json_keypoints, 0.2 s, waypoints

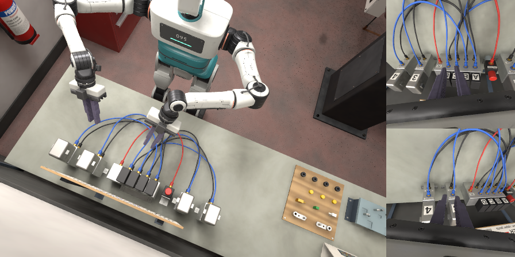R 602 -194 226, 49 21 -85, 0 97 24, 21. L 603 57 225, 49 -21 -84, 2 97 -24, 21. Base. Camera 826 212 1241, -33 -1 -94, -37 92 12
{"right": {"points": [543.0, -219.0, 327.8, 602.0, -213.6, 221.4, 601.9, -173.5, 231.3]}, "left": {"points": [544.2, 82.6, 326.2, 603.7, 77.0, 220.1, 602.9, 36.8, 229.8]}, "base": [0.0, 0.0, 0.000]}

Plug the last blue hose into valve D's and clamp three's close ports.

{"done": true}
